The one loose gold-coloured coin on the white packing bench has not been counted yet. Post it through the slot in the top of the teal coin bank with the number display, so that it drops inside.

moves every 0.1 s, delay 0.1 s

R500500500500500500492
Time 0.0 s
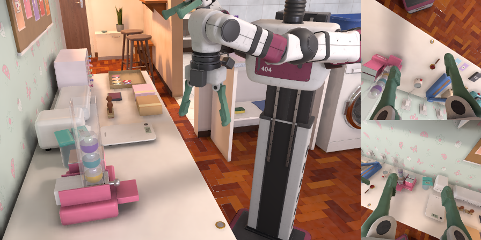C524 R496525506420539455456512589100e518505586 L518577422500600500586500449100e574536439

R499501496500499499500 L501499498
R497503491501497497484 L502498495500499500500
R494508481502493494500 L505496489499497501500
R490514469503489491475 L507494482499496501500
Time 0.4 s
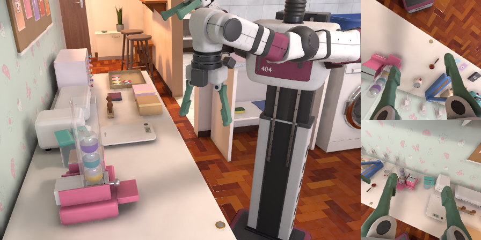C524 R494527502424544452452513587097e511506582 L519576420499600499587500450100e575536438

R488520462503487489500 L507495481500496501500
R488523461502487488477 L505496487500497501500
R489526462501488487500 L503498494
R490530463500489486486
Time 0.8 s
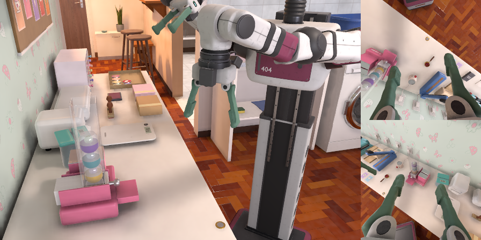C524 R489537485445559441439520577067e490516568 L521574414498600499589501454100e577535435

R493532463499489487500
R494534463498489488487
R495536463498490488500
R497537465498491488488
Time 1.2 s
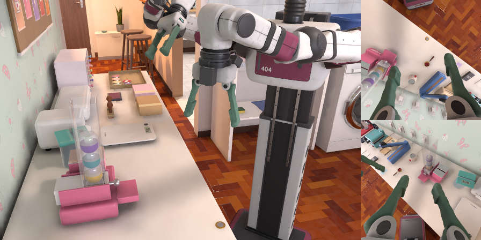C524 R485553468468566432433534566050e477538554 L521574414498600499589501454100e577535435

R500538466497491488500
R503539467496493489488
R505539469496494489500
R507540469496494489487
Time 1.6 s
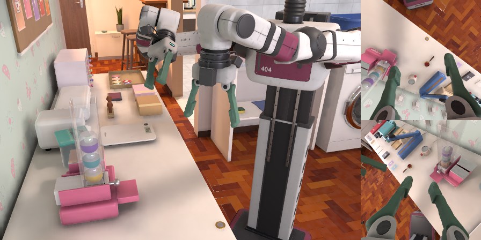C524 R486570453489567427433550556034e476564542 L521574414498600499589501454100e577535435

R509540469497495490500
R511540470497496491488
R513539470497497491500
R516538471497498491500
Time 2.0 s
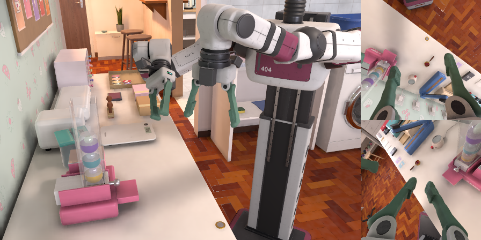C524 R491589440504564424439562549018e485586531 L521574414498600499589501454100e577535435

R518537471497499491500
R520536471498499492500
R523536472498499493500
R525535472498499493500
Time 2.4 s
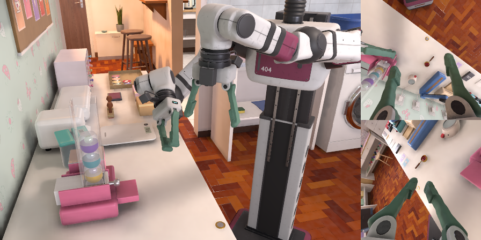C524 R500605427514561422447571546018e500601521 L521574414498600499589501454100e577535435

R526534473499500493500
R528533474500500494500
R530531475501500495500
R532530476501501495500
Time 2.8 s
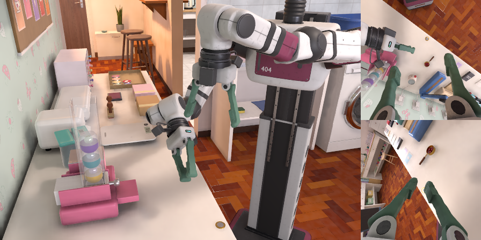C524 R512621415520559422454576546018e515609512 L521574414498600499589501454100e577535435

R534529477501500496500
R537528479501500496500
R532522484501500497500
R522514490
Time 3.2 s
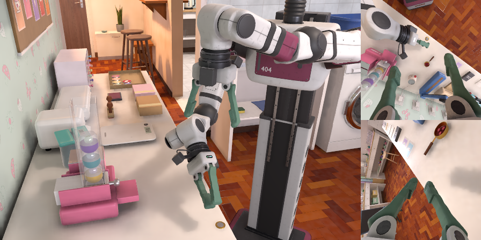C524 R528633406524559423458578547018e529611506 L522574414498600499589501454100e577535435

R511506495
R503502499500499500500
hold
hold
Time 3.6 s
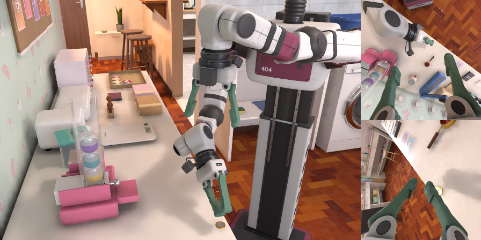C524 R531635405525559423458578547018e531611505 L522574414498600499589501454100e577535435

R500500500
R501504498500501500500
R502509497501501500500
R502514497
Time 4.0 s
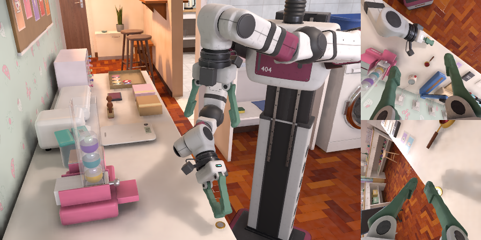C524 R531637404524560423459578548018e531611504 L522574414498600499589501454100e577535435

R501518498502501500500
R500515499
R500509499
R500507500500500501500
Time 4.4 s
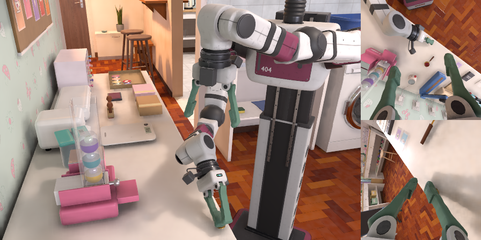C524 R531643403523561424459577549018e532611503 L522574414498600499589501454100e577535435

R500507500
hold
hold
R500504500
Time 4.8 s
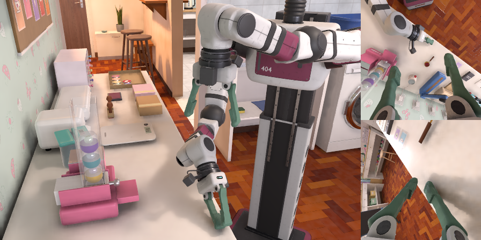C524 R531644403523561424458577549017e532611503 L522574415498600499589501454100e577535435

hold
R500504501
R499504503
R498503506501501499500
R495503512500502499500
R493503518500503500500
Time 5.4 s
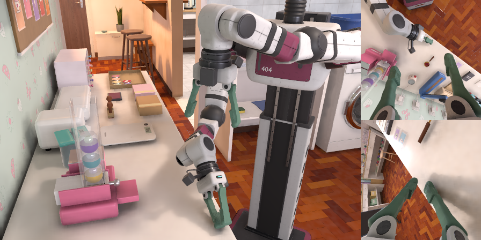C524 R531644405522560423460577549017e533612506 L522574414498600499589501454100e577535435

R490503524500503500500
R488503530500504500500 L499500500
R486503536500505500500
R485504540500505499500
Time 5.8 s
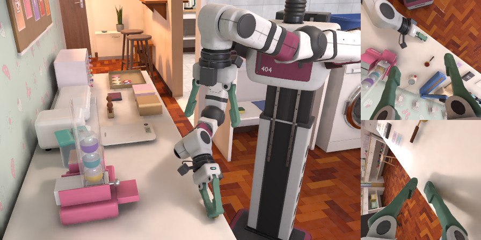C524 R526644418517559421463578551017e534617518 L522574414498600499589501454100e577534435

R486503543499505499500
R487503545499506500500
R487504545500506500500
R488503544500506499500
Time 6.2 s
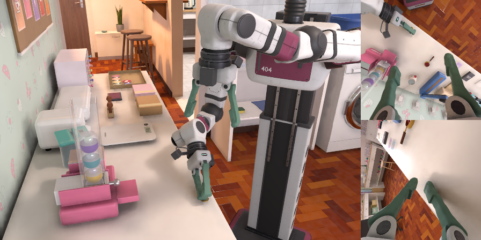C524 R520644437510558419468579552017e534619537 L522574414498600499589501454100e577534435

R488503544500507499500
R488503544500507500500
R489503541501506500500
R490503537501505500500
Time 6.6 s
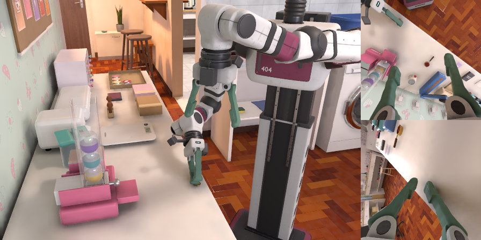C524 R515644455503558419474579555017e534617556 L522574414498600499589501454100e577534435

R492503531500504500500
R494503524500503500500
R496503516501502500500
R497503510
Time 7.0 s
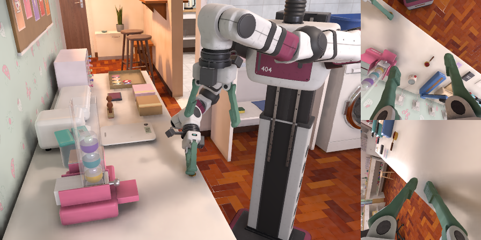C524 R512644465499557418476580556017e534613566 L522574414498600499589501454100e577535435

R498498506501501500500
R499492503501501499500
R500491500499503494500
R500494499497505489500
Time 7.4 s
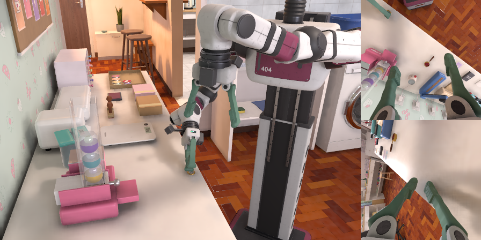C524 R511641467499557418481581556018e532612568 L521574414498600499589501454100e577535435

R502497499496506487500
R505499499496507487500
R505499499496507487500
R505499498496507488500
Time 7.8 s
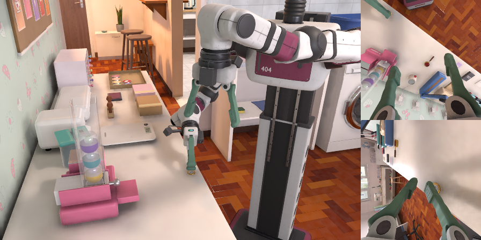C524 R513640466501552415504585552018e535612568 L522574414498600499589501454100e577534435

R503500498497507488500
R501500498497506488500
R500500498498504493500
hold
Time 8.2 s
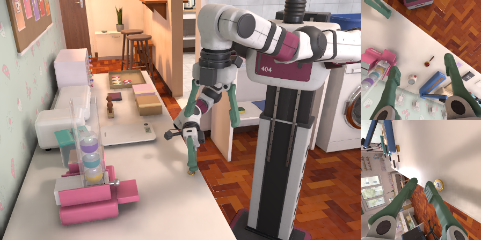C524 R514640465502548412522585547018e538613568 L522574414498600499589501454100e577534435

hold
hold
R501503501
R502507501
R502508500
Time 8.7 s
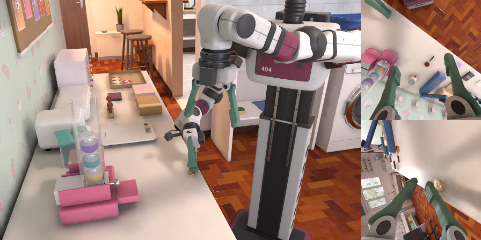C524 R514642465502548412522585547018e539613567 L521574414498600499589501454100e577534435

R501508500
R499505503
R498503506500501499500
R497503511500502499500
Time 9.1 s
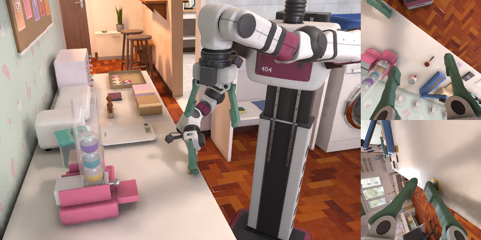C524 R514643466501547412522586547017e540613567 L522574414498600499589501454100e577534435

R495503516500503500500
R494503523500505500500
R492503528500506500500
R490503534500508499500
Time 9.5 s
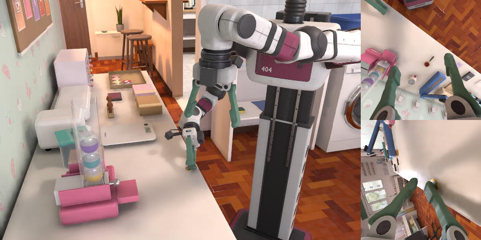C524 R512643475496546411525586544017e543610575 L522574414498600499589501454100e577534435

R489503539501510499500
R488503541501511500500
R488504541500512500500
R488503539500512499500
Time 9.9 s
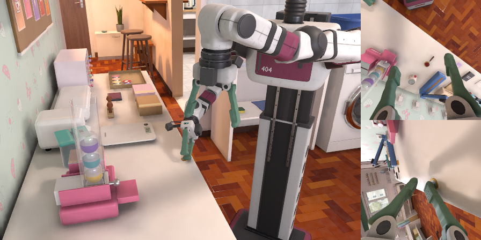C524 R507643492482546413533586539017e550602586 L522574414498600499589501454100e577534435

R488503538501513499500
R488503536502513499500
R489503534502513499500
R490504530502512499500
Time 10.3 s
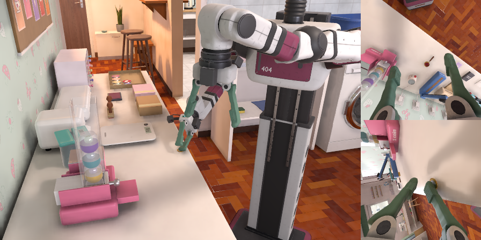C524 R502643507468547418541585533017e557595593 L522574414498600499589501454100e577534435

R491503526502511499500
R492503522502509499500
R493503517502507499500
R495503512502505500500
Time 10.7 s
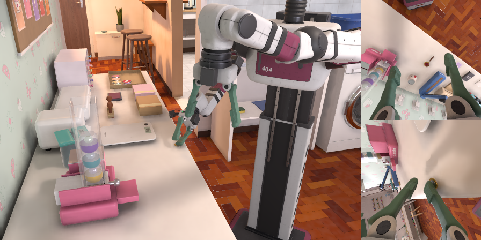C524 R499643516459550424547584529017e561591595 L522574414498600499589501454100e577535435

R496502507501504500500
R498497504
R499492501
R500492497
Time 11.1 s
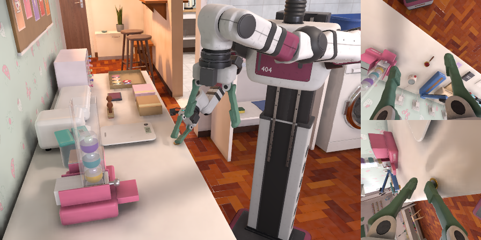C524 R498642518456550426548583528018e562589597 L521574414498600499589501454100e577535435

R501495495
R501497496
hold
L500500500
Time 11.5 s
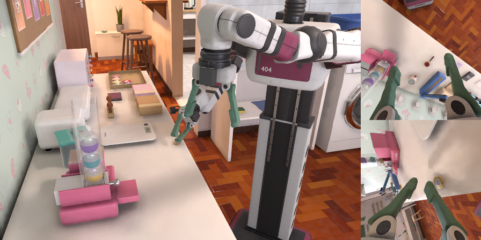C524 R499640517456550426548583528018e561589597 L522574414498600499589501454100e577534435

hold
R500501501
R497503503
R494506505
R495508503
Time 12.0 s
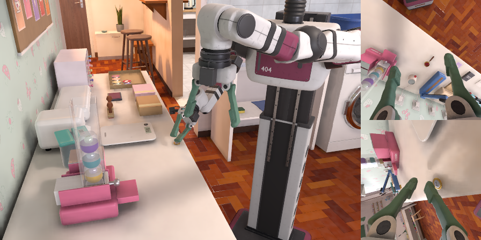C524 R497642518456550425548583528018e560589597 L522574414498600499589501454100e577534435

R498508501
R501505501
R503503501
R506503502
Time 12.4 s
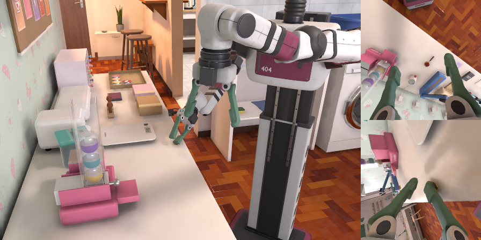C524 R497643518456550425547584528016e561590596 L522574414498600499589501454100e577534435

R509502503
R511502504
R511503504
R511503504
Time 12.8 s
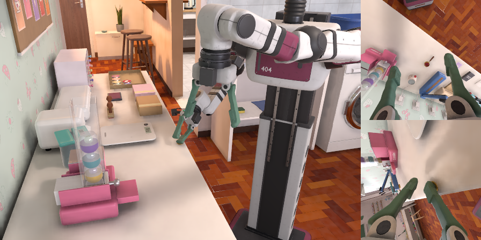C524 R501643519456550425547584528016e566589595 L522574414498600499589501454100e577534435

R510503503
R507503503
R505502502
R503497502
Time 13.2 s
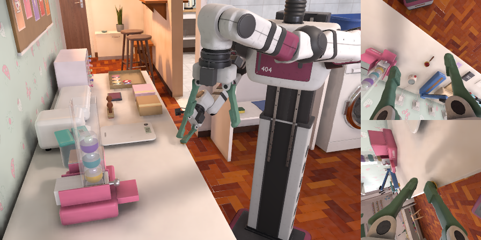C524 R504643520456550425547584528017e570589594 L522574414498600499589501454100e577534435

R503492502
R511491504499502499500
R519496507499504499500
R521504506498505500500
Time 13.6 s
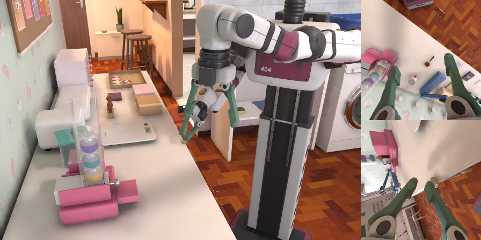C524 R509641522454550427549583526018e577585594 L521574415498600499589501454100e577534435

R517512504498505500500
R508517501499504499500
R498519499499504499500
R491513499
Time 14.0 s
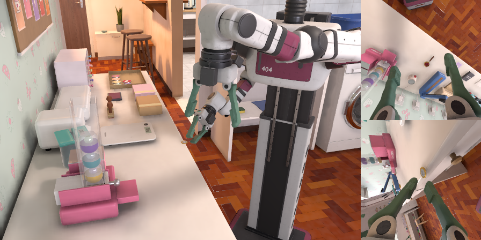C524 R513648523449548429551584520018e585589586 L522574414498600499589501454100e577534435

R489504498
R490500498
R493500499
R497500499
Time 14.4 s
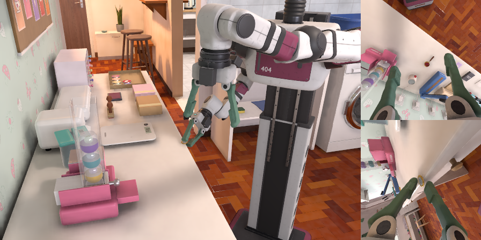C524 R509649522449549429551583520018e581591587 L521574414498600499589501454100e577534435

hold
R500499500
hold
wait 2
R500500500500500500482
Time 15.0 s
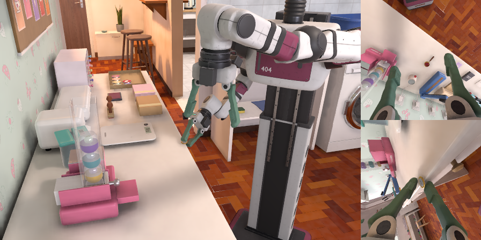C524 R508648522449549429551583520018e581591587 L521574414498600499589501454100e577534435

hold
hold
hold
hold
hold
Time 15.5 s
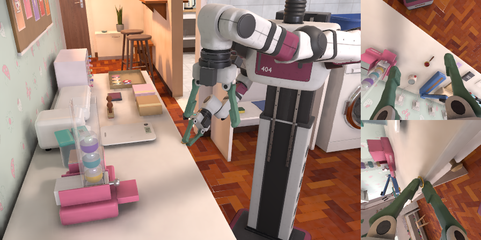C524 R509648522449549429552583520005e581591587 L522574414498600499589501454100e577534435

hold
hold
hold
hold
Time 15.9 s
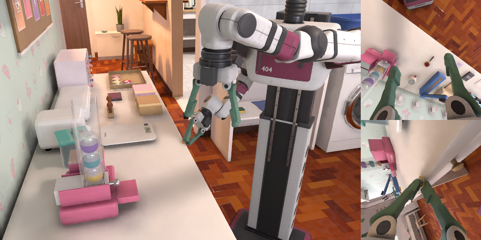C524 R509648522449548429551584520002e581591587 L522574414498600499589501454100e577534435

hold
hold
R497500499
R496497499
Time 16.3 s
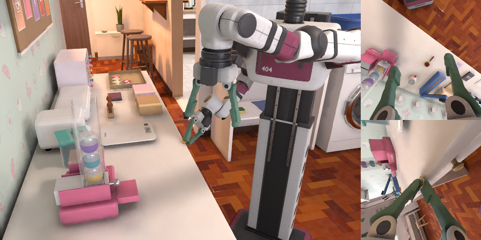C524 R509648522449548429551584520001e581590587 L522574414498600499589501454100e577534435

R494492499
R491490498
R486491498499502501500
R479492498499503503500
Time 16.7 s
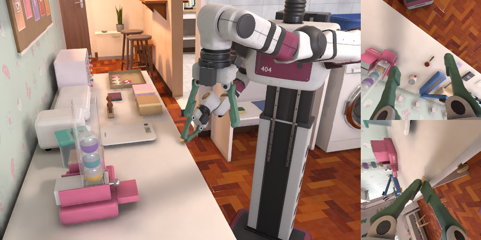C524 R505644521448548429551584519001e578590590 L521574414498600499589501454100e577534435

R467490497499504504500
R457488495500505505500
R452488492501506504500
R452488489502506503500
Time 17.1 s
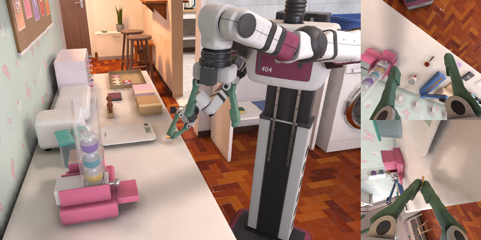C524 R487639519442545432548586516001e563594593 L522574414498600499589501454100e577534435

R459488487502505501500
R467489485503503500500
R470488481504502499500
R468486475505501498500
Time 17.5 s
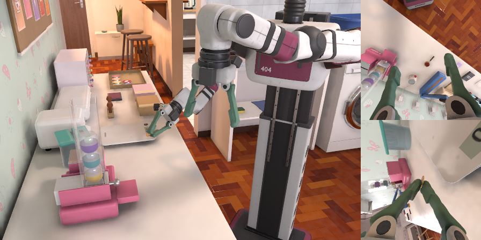C524 R471634512439547436548586518001e545597591 L521574414498600499589501454100e577534435

R466484471507501497500
R468483468508500496500
R470482466509499496500
R471480467510499497500
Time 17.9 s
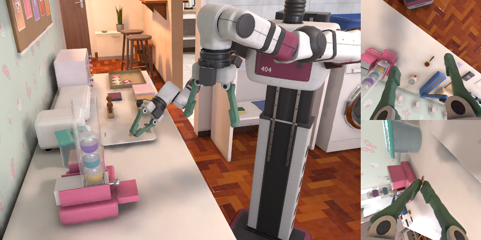C524 R456627498442557442553580527001e521599582 L521574414498600499589501454100e577534435

R471478469510499497500
R469476471509499497500
R467476474509500497500
R465475478509502498500
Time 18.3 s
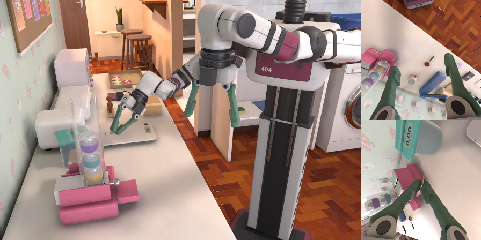C524 R442617485446568450556573539001e500595565 L521574414498600499589501454100e577534435

R462476482509503497500
R460478486510504495500
R458482491510505493500
R457490496510506491500
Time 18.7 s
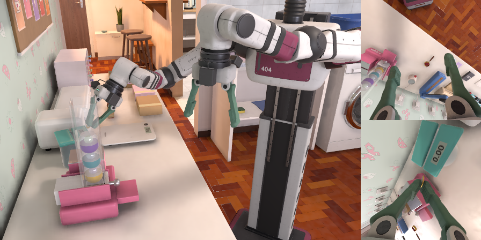C524 R424607479450579464564562546001e486587544 L521574414498600499589501454100e577534435

R461497502509506489500
R469504508509506487500
R478509513509505487500
R489512516509504486500
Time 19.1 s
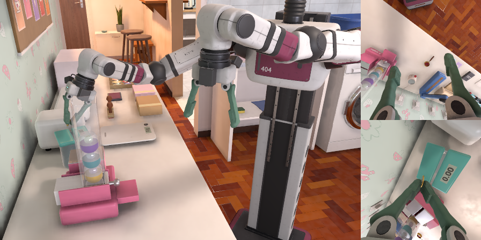C524 R410608481466591479578540548001e480575524 L521574414498600499589501454100e577534435

R497512516507503487500
R503509511505501491500
R504506507504500495500
hold
